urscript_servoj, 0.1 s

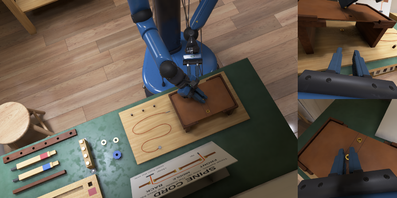R joints 0 2 96 33 -61 134, 581 -107 133, 58 48 -66, 64 -77 0, 13. L joints -54 -8 79 -81 -32 -88, 439 -84 57, 88 -33 -35, -35 -94 0, 28. Torso joints 769. Base. Camera 997 -394 1375, -38 5 -92, 36 93 -10
servoj([-0.0021, 0.0404, 1.6712, 0.5833, -1.0656, 2.3356]) # right
rq_move(219) # right
servoj([-0.9502, -0.1312, 1.3844, -1.4107, -0.5630, -1.5325]) # left
rq_move(179) # left
set_torso([0.769])
set_base([0.000, 0.000, 0.0000])

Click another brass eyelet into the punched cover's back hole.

servoj([-0.0016, 0.0408, 1.6609, 0.5862, -1.0574, 2.3290]) # right
rq_move(254) # right
servoj([-0.9494, -0.1310, 1.3839, -1.4108, -0.5620, -1.5325]) # left
set_base([0.000, 0.000, -0.0002])
